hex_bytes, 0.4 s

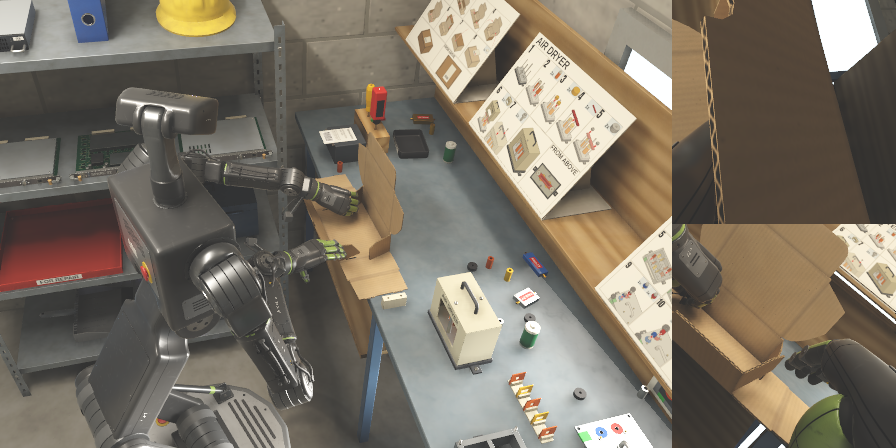R 13 1202 1167, 44 85 29, 68 -53 50, 96, tips 15 -12 123, 21 106 124, 4 107 125, -12 107 122, -28 103 103. L 96 1252 1456, 52 63 58, -77 5 64, 0, tips 7 -39 123, 20 -51 124, 5 -52 125, -12 -52 122, -30 -52 110. Base. Camera 2121, 3 67 74, 100 -4 0

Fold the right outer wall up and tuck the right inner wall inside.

66658495250C7518F30008008008008008008008008008008008008008008008008017FF7F9800800800FFF800800800800800800800800800800800800800800800800800800
